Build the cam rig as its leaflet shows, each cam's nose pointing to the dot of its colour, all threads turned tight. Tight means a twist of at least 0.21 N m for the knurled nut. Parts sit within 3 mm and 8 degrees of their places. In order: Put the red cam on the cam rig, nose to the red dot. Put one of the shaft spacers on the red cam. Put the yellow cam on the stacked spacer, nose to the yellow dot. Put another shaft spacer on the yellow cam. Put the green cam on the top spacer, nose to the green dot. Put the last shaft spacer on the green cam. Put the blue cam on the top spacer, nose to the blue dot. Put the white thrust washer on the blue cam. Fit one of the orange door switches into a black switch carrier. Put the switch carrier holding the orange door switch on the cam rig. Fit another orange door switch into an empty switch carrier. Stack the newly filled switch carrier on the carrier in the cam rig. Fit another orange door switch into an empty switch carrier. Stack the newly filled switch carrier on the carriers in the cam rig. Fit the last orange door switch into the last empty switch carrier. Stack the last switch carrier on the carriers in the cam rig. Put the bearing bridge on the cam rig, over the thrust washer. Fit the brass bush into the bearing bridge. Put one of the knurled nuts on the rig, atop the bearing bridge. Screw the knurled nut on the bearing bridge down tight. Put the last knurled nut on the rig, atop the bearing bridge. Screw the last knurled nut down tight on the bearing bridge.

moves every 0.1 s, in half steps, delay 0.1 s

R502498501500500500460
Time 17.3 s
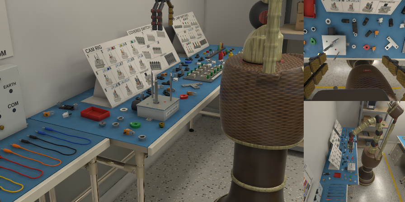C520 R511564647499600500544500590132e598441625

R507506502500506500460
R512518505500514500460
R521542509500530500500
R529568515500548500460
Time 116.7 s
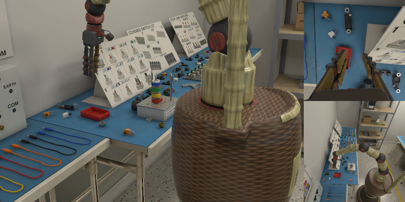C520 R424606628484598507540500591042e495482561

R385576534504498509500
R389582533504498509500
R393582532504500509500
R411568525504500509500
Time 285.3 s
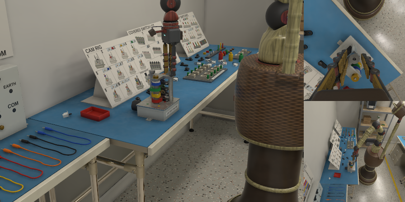C520 R516603614500600500532500405036e587457617

R502496501500392500500
R502498501498378500500
R502498501498376500500
R502496501498376500500
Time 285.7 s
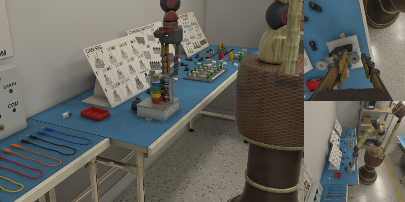C520 R516603614500600500588500452036e587457617

R502496501500376500500
R502496501500376500500
R502498501498376500500
R500496500498376500500
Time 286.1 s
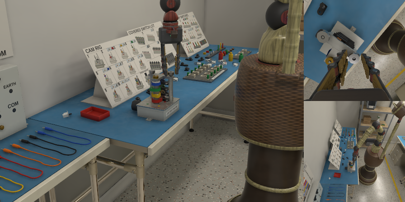C520 R516603614500600500593500537036e587457617

R500496502498376500500
R502496500500376500500
R502498500500376500500
R502498500500376500500
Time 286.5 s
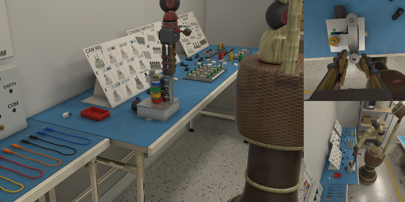C520 R515603614500600500530500595036e586457617

R502496501498376500500
R504496501498376500500
R504496499498376500500
R504498499500376500500
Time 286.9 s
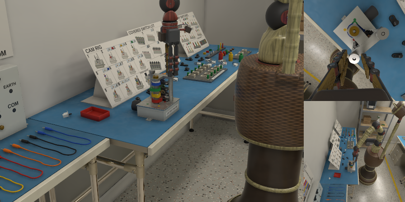C520 R515603614500600500446500584036e587457617

R502496500500376500500
R504496501498376500500
R504496501498376500500
R504498501498376500500
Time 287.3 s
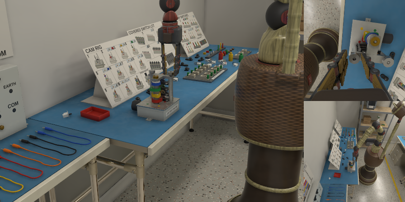C520 R516603614500600500401500512036e587457617

R504498501498376500500
R504496501498376500500
R502496501499376502500
R502496501499376502500
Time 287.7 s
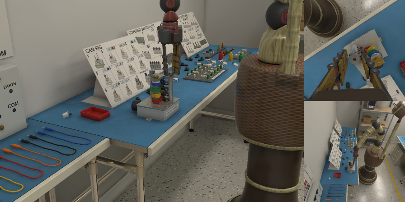C520 R516603614500600500428500431036e587457617

R504498501500402500500
R504496501500448500500
R502496501
hold
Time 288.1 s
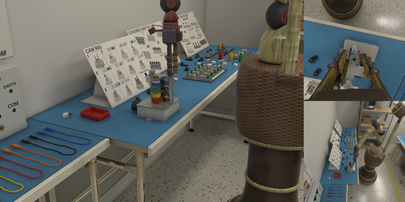C520 R516603614500600500476500403036e587457617

hold
R502498501500502500481
hold
R502496500500500500500
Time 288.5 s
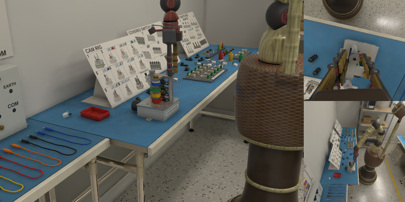C520 R516603614500600500475500403036e587457617

hold
hold
hold
hold
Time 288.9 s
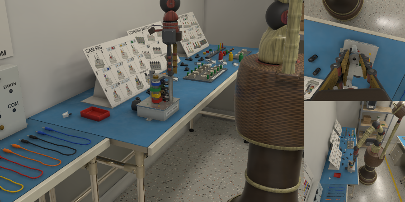C520 R516603614500600500475500403027e587457617

hold
R504498501500526500500
R502498501500572500500
R502498500500610500500
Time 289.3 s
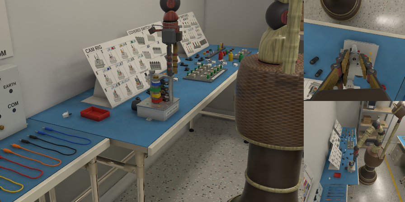C520 R516603614500600500454500411026e587457617

R502498500502622500500
R502498500502624500500
R502498501502624500500
R502498501502624500500
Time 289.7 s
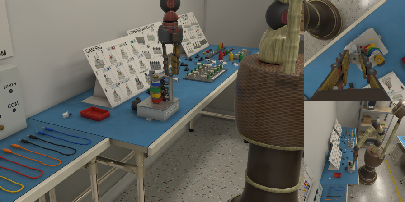C520 R515603614500600500403500478026e587457616

R502498501502624500500
R502498501500624500500
R502498501500624500500
R502498501500626500500
